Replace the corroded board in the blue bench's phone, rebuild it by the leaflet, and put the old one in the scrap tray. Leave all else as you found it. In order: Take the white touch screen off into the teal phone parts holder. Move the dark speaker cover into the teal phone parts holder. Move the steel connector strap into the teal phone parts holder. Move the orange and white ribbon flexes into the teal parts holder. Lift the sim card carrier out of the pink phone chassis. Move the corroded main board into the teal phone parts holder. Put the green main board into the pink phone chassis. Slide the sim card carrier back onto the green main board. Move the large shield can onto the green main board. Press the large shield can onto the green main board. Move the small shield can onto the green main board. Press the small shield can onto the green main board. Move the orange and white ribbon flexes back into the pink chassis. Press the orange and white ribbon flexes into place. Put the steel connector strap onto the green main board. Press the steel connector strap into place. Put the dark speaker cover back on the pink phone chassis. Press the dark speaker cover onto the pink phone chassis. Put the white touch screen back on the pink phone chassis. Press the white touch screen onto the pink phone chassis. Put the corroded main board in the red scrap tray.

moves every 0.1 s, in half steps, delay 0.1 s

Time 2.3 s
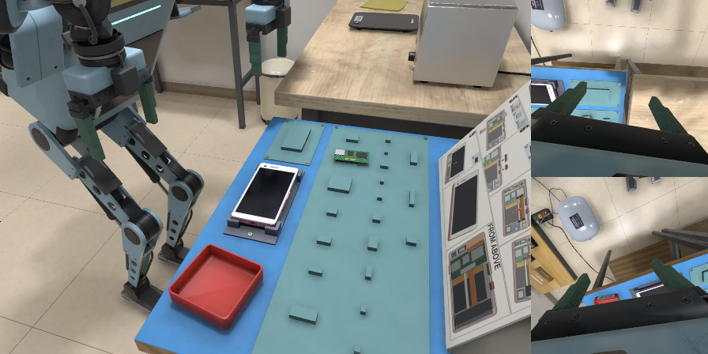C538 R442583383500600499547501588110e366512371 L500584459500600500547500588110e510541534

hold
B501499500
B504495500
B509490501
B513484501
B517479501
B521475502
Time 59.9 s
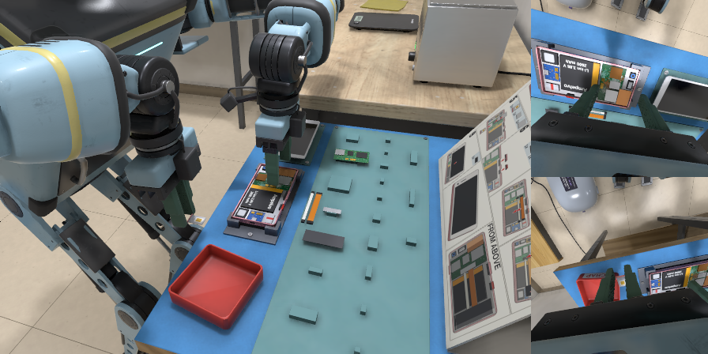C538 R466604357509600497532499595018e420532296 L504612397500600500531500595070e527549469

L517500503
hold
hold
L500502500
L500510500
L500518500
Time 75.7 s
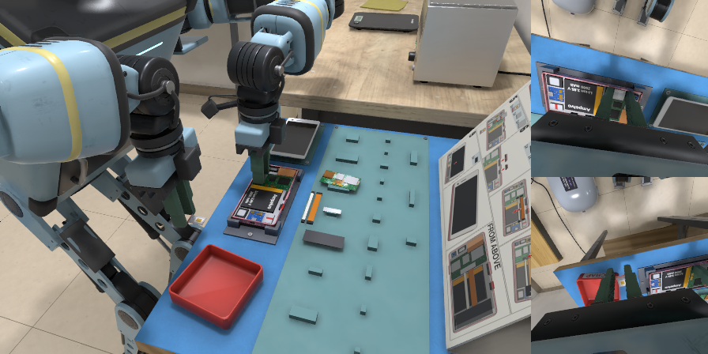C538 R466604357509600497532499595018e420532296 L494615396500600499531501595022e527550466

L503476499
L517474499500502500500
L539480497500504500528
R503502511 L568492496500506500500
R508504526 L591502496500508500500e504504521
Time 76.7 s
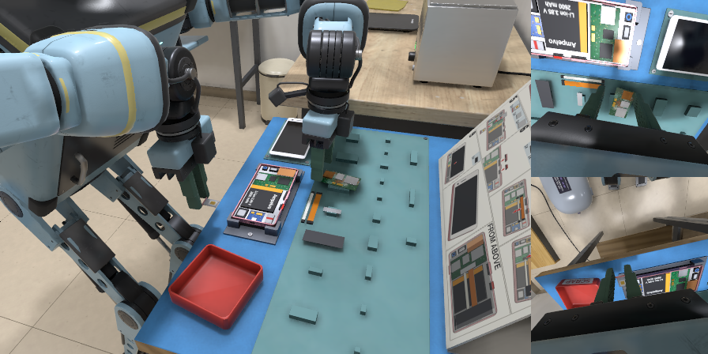C538 R471606372509600497533500594018e436530306 L525611395499600499541501591050e528550472

R532516598501498498500 L539502497498504499500e500502500
R531522584501488498500 L517500499
R530528567503476499500 L505500499
R524528542503474499500
R514520523501480498500
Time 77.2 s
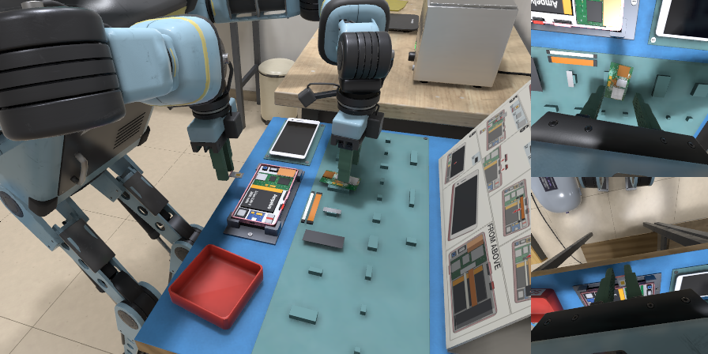C538 R480612396509600498524500597018e456533326 L535611394499600499544501590050e528550471

R507510509501490498500
hold
hold
hold
hold
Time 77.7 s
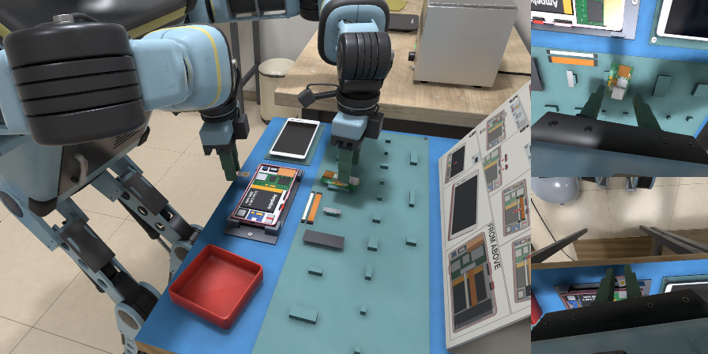C538 R482615399510599500515499599018e458536328 L535611394499600499544501590050e528550471

R505500499
R510500499502498501500e499496502
R510500499
R505500499
R503502499
R501504498
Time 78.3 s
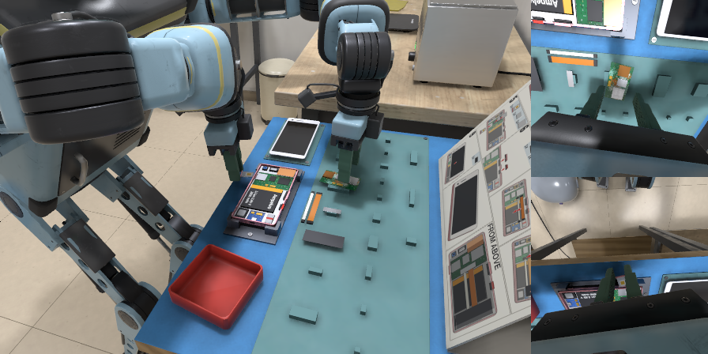C538 R483615398510600501514498599018e458535328 L535611394499600499544501590050e528551471

R501502498
R501500498500502500500
R502500501499510502500
R502500504499520502500
R504500505498526499500
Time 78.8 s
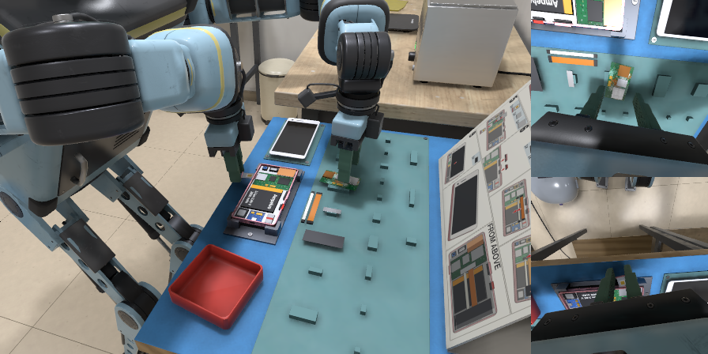C538 R484615398509600500518498598018e458536328 L535611394499600499544501590050e528551471

R507500504498526499500
R508500502500516500500
R506500501
R503500499
hold
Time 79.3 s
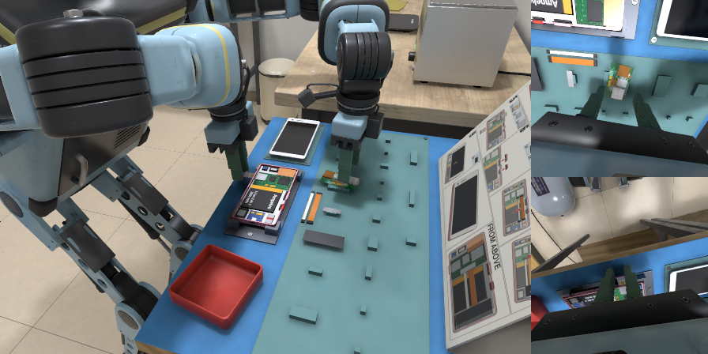C538 R485615399509600498534499594018e460536331 L535611394499600499544501590050e528551471

hold
R505500499
R512500496
R515500495
R517500494
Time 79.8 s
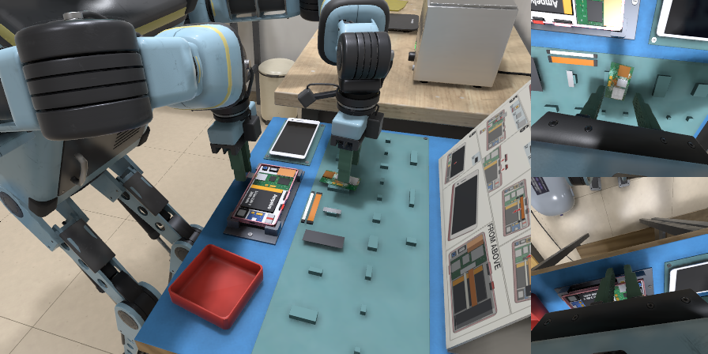C538 R487615398509600498534499594018e460536330 L535611394499600499544501590050e528551471

R514500497
R508500498
R505500499
R503500499500500500510
R500500500500500500503
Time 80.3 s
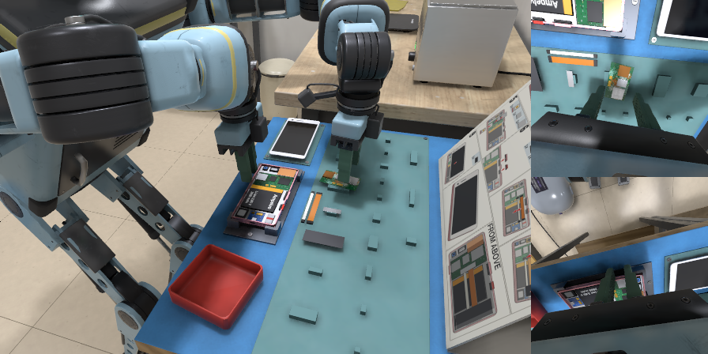C538 R490615397509600498534499594025e460537330 L535611394499600499544501590050e528551471

hold
hold
hold
hold
hold
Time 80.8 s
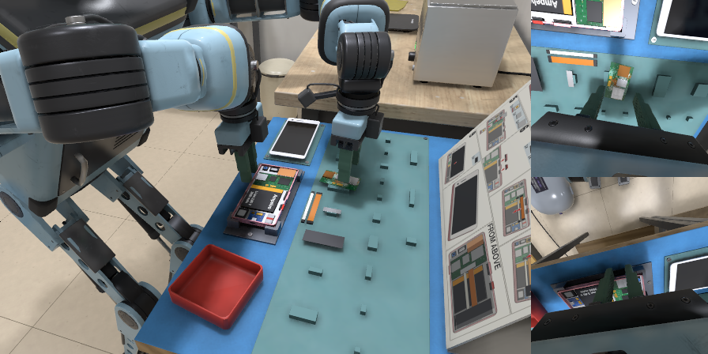C538 R490615397509600498534499594021e460537330 L535611394499600499544501590050e528551471

hold
R492500502500498500500 L505506496500502500500
R482496503 L509512493501502498479
R475484499498498499500 L510518492503502499500
R469474489 L509520493
R466472468e470470468 L505518496
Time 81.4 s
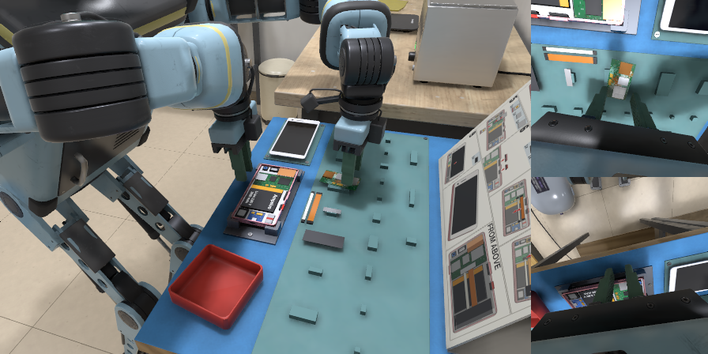C538 R486614398509600498533499595021e459535330 L537614393500600500545500589034e528552469

R464474444499500502508 L501512498
R459482420 L500506500
R460488404 L500504500500500500486
R460490395
R460488395e400500417
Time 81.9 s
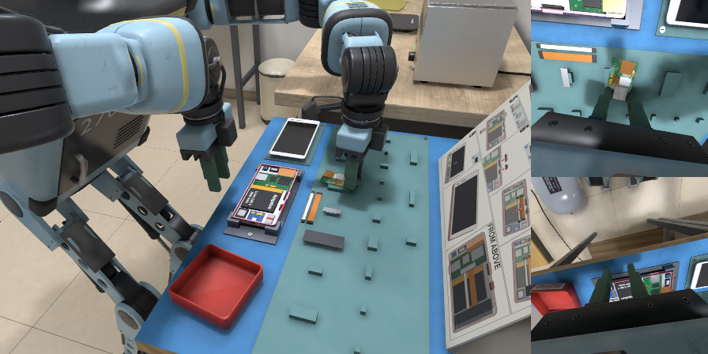C538 R476608381509600497532500595029e445531314 L537616392500600500545500589027e527553468

R459488397e392502424
R461490398500500500500e385512431
R466490405e392514447
R471492420
R480494444
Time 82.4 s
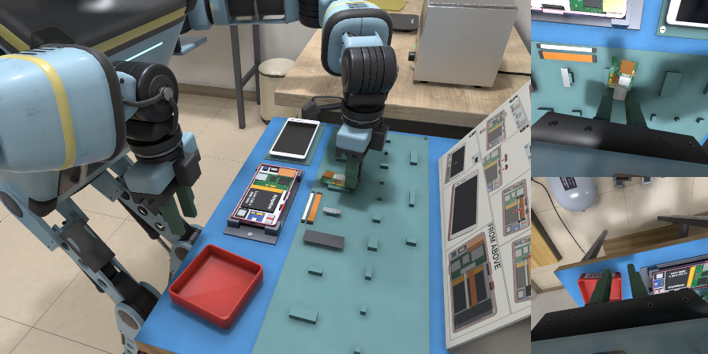C538 R464605351510600498532499595029e411534292 L537616392500600500545500589021e527553468

R487496464
R494498483
hold
hold
hold
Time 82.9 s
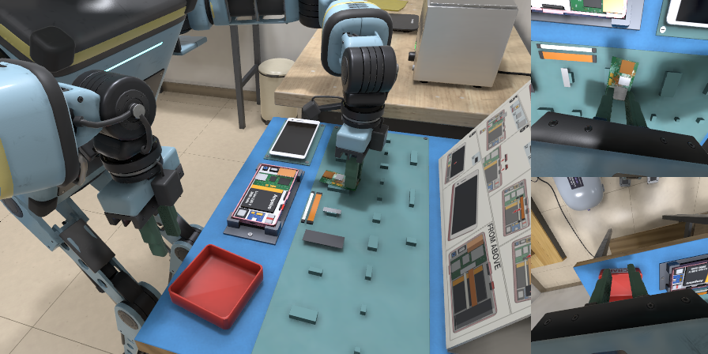C538 R462604344509600498532499595029e405536290 L537616392500600500545500589021e527553468

hold
L499490502
L495476501
L477472500500498500500
L453478500500494500500
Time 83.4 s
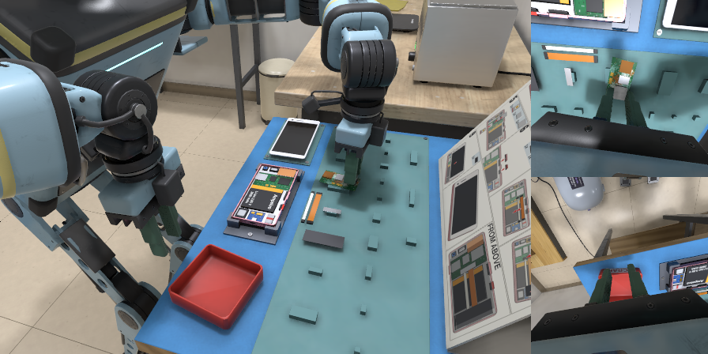C538 R462604344509600497532500595029e405536290 L536613392500600500545500589021e527552469

L423488501500488500500e499484502
L398496500500486500500e498482496
L392500501500486500500
L406500502502488501500
L434502501501492503500
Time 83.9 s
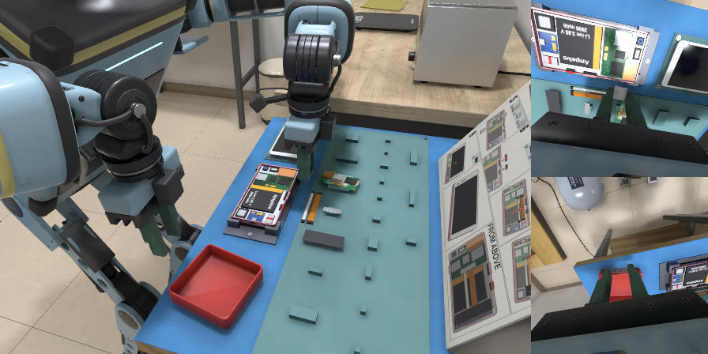C538 R462604344509600497532499595029e405536290 L513611392501600500535500594021e527548468

L463504499499494502500
L484504500
hold
hold
hold
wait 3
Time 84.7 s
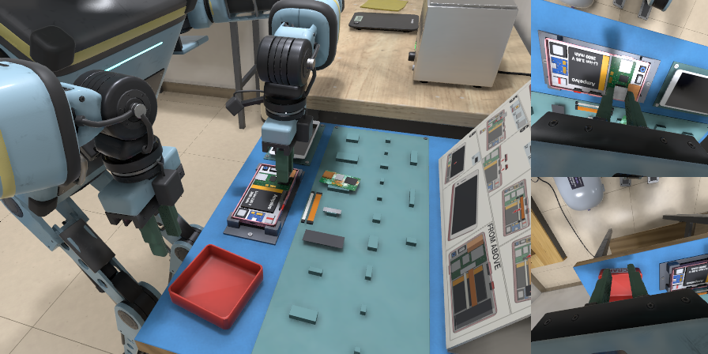C538 R462604344509600497532500595029e406536290 L505611392500600500531500595021e527549466

L500504500511500497500
L500508500520500493500
L501510498519502492500
L501512498513502494500
L502508501508500498500
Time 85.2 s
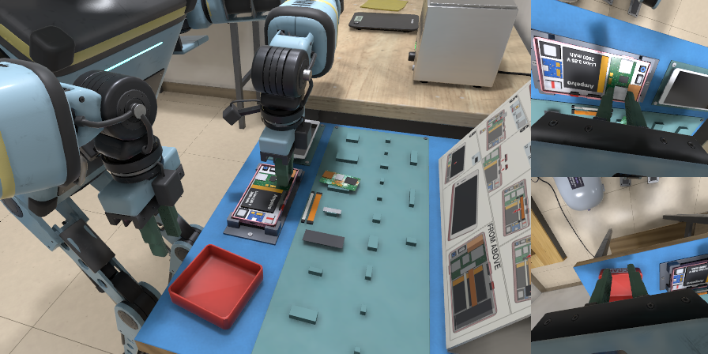C538 R462604344509600497532499595029e406536290 L506613392504599511532488594021e525548460

L500504500503500499510
L500500500500500500505
hold
hold
hold
hold
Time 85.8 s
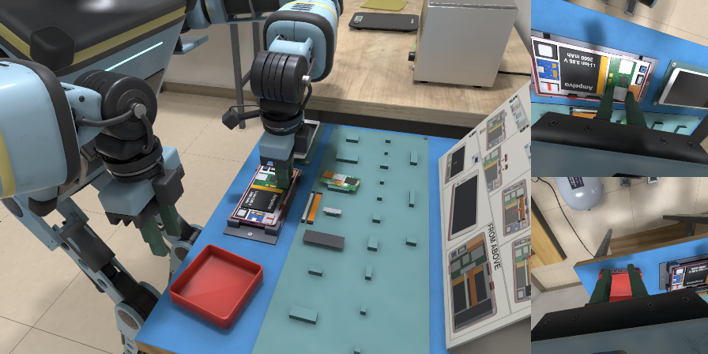C538 R462604344509600497532500595029e406536290 L506614392504599514531486594021e525548458

hold
hold
L501500498495500501500
L499498497491500504500
L499496497486500503500
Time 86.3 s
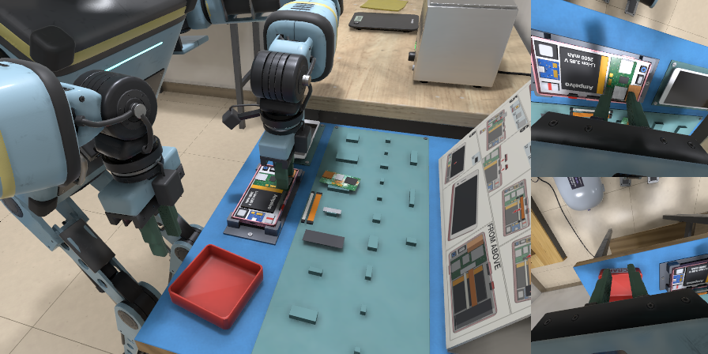C538 R462604344509600497532499595029e406536290 L506614392503599511531488594026e525549460

L498494496485500505480
L497496498487498506500
L497498501491500504500
hold
L499500502
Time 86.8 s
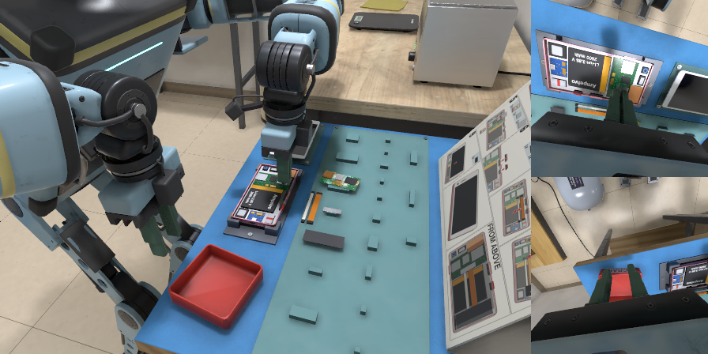C538 R462604344509600497532499595029e405536290 L505613392500600500532500595003e527550465

hold
hold
L500506500e500498500
L500514500
L500516500
L500516500500498500500
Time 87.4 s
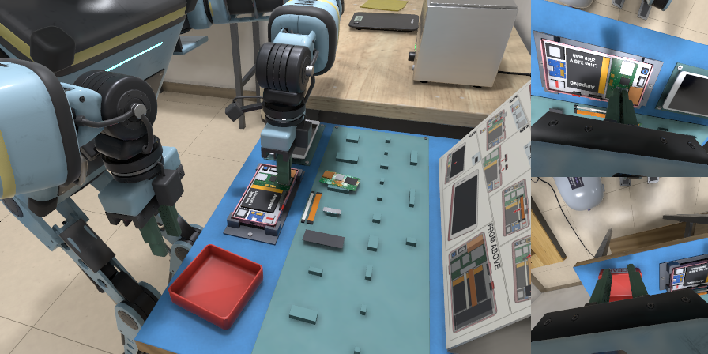C538 R462604344509600497532500595029e406536290 L505614392500600500532500595003e527550465

L501518498500496500500
L502518497500496500500
L502516501500502500500
L502516504499508502500
L500518504
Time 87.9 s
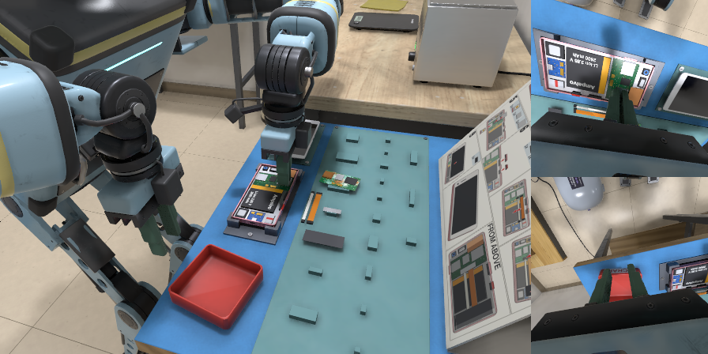C538 R462604344509600497532500595029e405536290 L505614392501600500531500595003e527550465

L495520504502498501500
L496524502
L499526502
hold
hold
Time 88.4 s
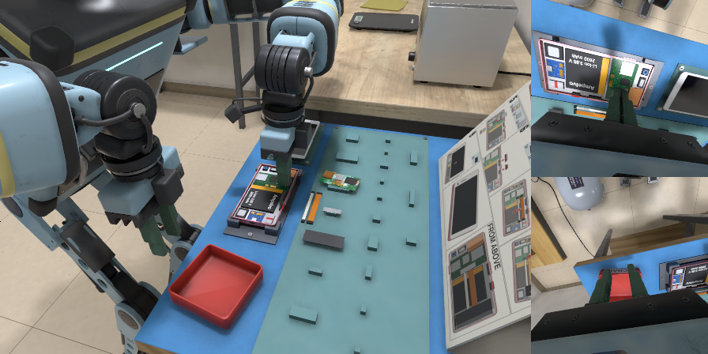C538 R462604344509600497532500595029e406536290 L505614392501600500532500595002e527550465

hold
L499526502
L500518500
L500506500
L506490501
L514474504501502503500e499480509
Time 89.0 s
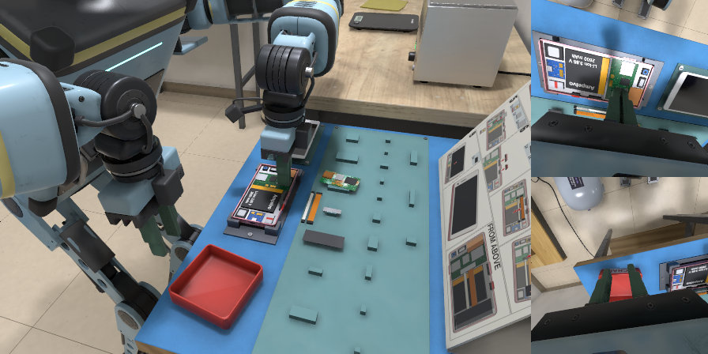C538 R462604344509600497532499595029e405536290 L505614392500600501532499595003e527550465

L535470507502506508540
L564486510504510512540
L585504513507514516540
L591506515506516517532
L578504514505514515500
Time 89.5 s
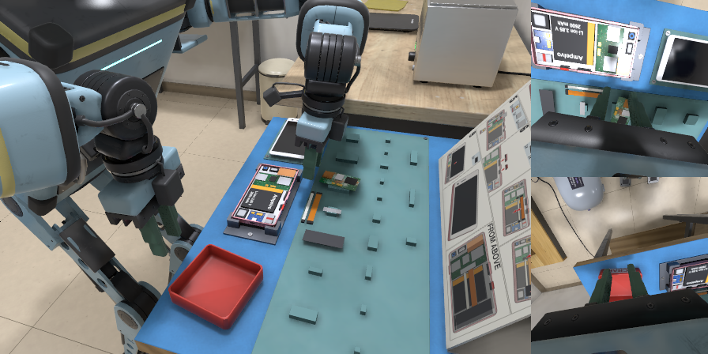C538 R462604344509600497532500595029e406535290 L523611395488599505541500591047e527551469

L553502508504510509500
L528500503502506504500
L511500502502502501500
hold
hold
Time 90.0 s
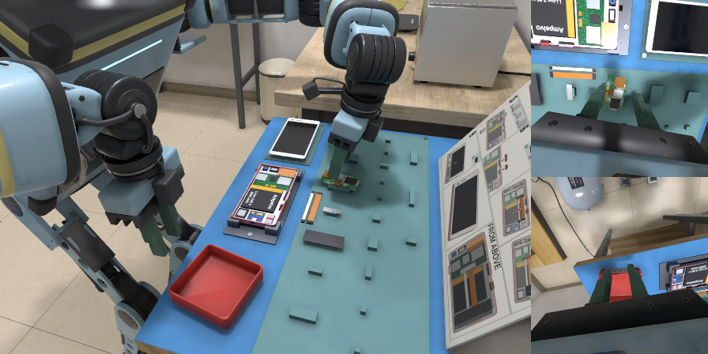C538 R462604344509600497532500595029e406535290 L530611396484598508546500589050e527553468

hold
hold
L498502499503500507500
L497504501506500513476
L496508500509498520500
L496508500512498523500
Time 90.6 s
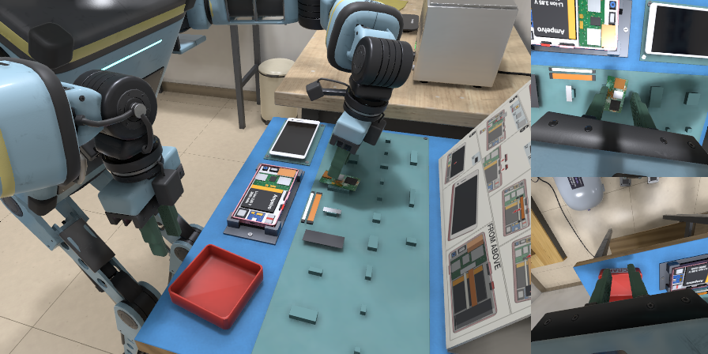C538 R462604344509600497532500595029e406535290 L530612396475596512545500589026e527555465

L497510501511500521500
L497512501509500517500
L497514501
L500512500
L502508501500500500500
